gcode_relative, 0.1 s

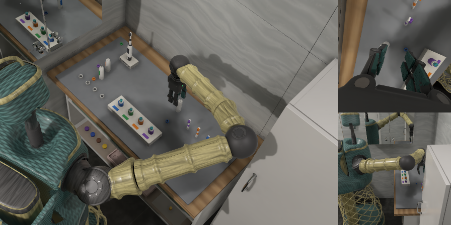R 690 -247 168, 4 -8 -100, -98 19 -6, 46. Base. Camera -407 -568 1688, 54 17 -82, 46 -88 13

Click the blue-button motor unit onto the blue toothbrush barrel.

G91 G1 X12.6 Y-2.5 Z-5.3 A1.2 B0.4 C-2.6 S45.7
